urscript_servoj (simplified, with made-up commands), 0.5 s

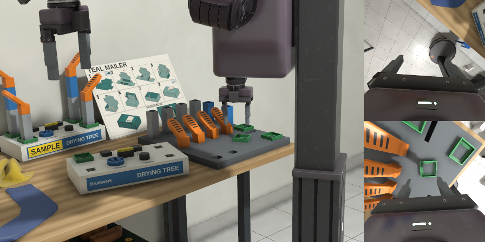R joints 77 105 -116 114 -53 -11 1, 234 -472 96, 0 1 -100, -100 -5 0, 65. L joints 14 136 -5 126 -69 42 126, 334 386 433, 0 0 -100, 0 -100 0, 110. Torso joints 826. Base. Camera -279 1340 616, 36 -90 -26, -93 -36 -4
right: servoj([1.3389, 1.8327, -2.0216, 1.9905, -0.9214, -0.1952, 0.0235])
right: rq_move(104)
left: servoj([0.2401, 2.3684, -0.0876, 2.1915, -1.2117, 0.7338, 2.1947])
left: rq_move(0)
set_torso([0.826])
set_base([0.000, 0.000, 0.0000])

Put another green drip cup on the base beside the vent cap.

right: servoj([1.2938, 1.8020, -2.1131, 1.9045, -0.7699, -0.1790, -0.0096])
left: servoj([0.2412, 2.3678, -0.0883, 2.1923, -1.2118, 0.7331, 2.1949])
set_base([0.000, 0.000, -0.0002])
